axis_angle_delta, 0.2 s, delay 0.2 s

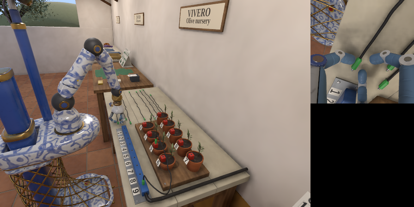R 374 94 8, -1 0 -100, 99 -14 -1, 30, tips 0 -23 133, 20 12 133, -20 12 133. Base. Camera 143 -928 680, 41 79 -45, 89 -45 3

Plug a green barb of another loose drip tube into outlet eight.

position: 0.0 0.0 -1.4; rotation: 0.24 -0.97 -0.06 0.1; gripper: 2.7; thumb: 0.0 0.2 0.0; index: -0.2 -0.1 0.0; middle: 0.2 -0.1 0.0
base: 0.0 0.0 0.0
